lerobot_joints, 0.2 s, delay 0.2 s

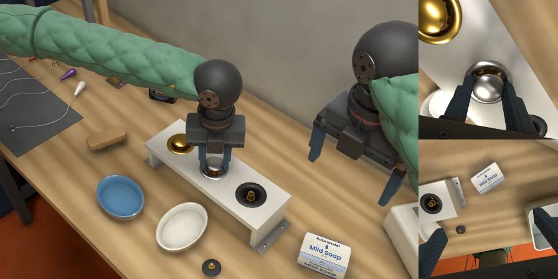R joints 102 38 -69 100 105 -115 67, 723 -151 285, 0 0 -100, 0 -100 0, 110. L joints 112 40 -102 109 -74 86 -72, 720 115 97, 0 0 -100, 66 -75 0, 36. Torso joints 475. Camera 268 -284 802, 51 47 -72, 69 -73 1
{"right_j1.pos": 101.6, "right_j2.pos": 38.1, "right_j3.pos": -69.0, "right_j4.pos": 100.3, "right_j5.pos": 104.8, "right_j6.pos": -115.4, "right_j7.pos": 67.2, "right_grip.pos": 100, "left_j1.pos": 112.1, "left_j2.pos": 39.7, "left_j3.pos": -102.4, "left_j4.pos": 109.0, "left_j5.pos": -73.9, "left_j6.pos": 86.4, "left_j7.pos": -71.9, "left_grip.pos": 32, "t1.pos": 474.8}

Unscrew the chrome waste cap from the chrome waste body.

{"right_j1.pos": 101.6, "right_j2.pos": 38.1, "right_j3.pos": -69.0, "right_j4.pos": 100.3, "right_j5.pos": 104.8, "right_j6.pos": -115.4, "right_j7.pos": 67.2, "right_grip.pos": 100, "left_j1.pos": 116.0, "left_j2.pos": 38.9, "left_j3.pos": -107.3, "left_j4.pos": 108.9, "left_j5.pos": -71.7, "left_j6.pos": 83.3, "left_j7.pos": -20.5, "left_grip.pos": 27, "t1.pos": 474.8}
